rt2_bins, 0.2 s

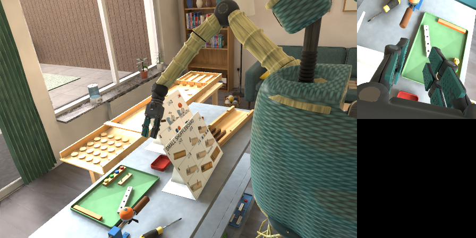R 723 0 288, -12 65 -75, 98 18 -1, 36. Base. Camera -88 845 928, 53 -72 -44, -82 -56 -8

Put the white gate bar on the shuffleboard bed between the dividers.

0 134 167 104 125 127 141 173 128 128 128
